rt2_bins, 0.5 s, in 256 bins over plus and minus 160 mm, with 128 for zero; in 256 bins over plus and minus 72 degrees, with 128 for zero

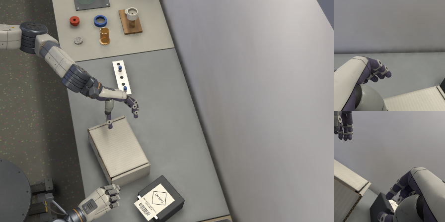R 566 -332 104, 66 32 -68, 64 23 73, 14, tips 15 26 124, 15 67 125, 6 43 74, -10 40 66, -21 39 60. L 643 -105 178, 16 -55 -82, -96 -28 0, 83, tips 15 3 125, 21 -91 125, 4 -98 125, -12 -98 122, -28 -99 105. Camera 488 -866 1503, 20 49 -85, 97 -25 8

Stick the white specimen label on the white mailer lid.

0 159 70 113 125 125 132 218 128 128 128 128 128 128 128 128 128 128 128 128 128 128 128 128 128 128 128 128 128 79 128 122 128 128 136 128 128 134 128 128 134 128 128 136 130
